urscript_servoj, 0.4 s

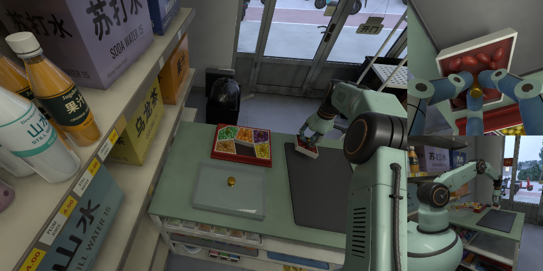R joints 10 57 51 1 66 -140, 651 -117 93, -1 0 -100, -64 77 1, 8, tips 0 -11 146, 11 6 146, -11 6 146. Torso joints 294. Base. Camera 49 225 724, 65 13 -75, 19 -98 0
servoj([0.1743, 0.9989, 0.8845, 0.0194, 1.1559, -2.4401])
rq_move(240)
set_thumb([0.000, -0.011, 0.146])
set_index([0.011, 0.006, 0.146])
set_middle([-0.011, 0.006, 0.146])
set_torso([0.294])
set_base([0.000, 0.000, 0.0000])

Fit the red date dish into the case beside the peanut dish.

servoj([0.1077, 0.8911, 0.9933, 0.0173, 1.1505, -1.8357])
rq_move(255)
set_thumb([0.000, -0.004, 0.143])
set_index([0.001, 0.001, 0.141])
set_middle([-0.002, 0.002, 0.141])
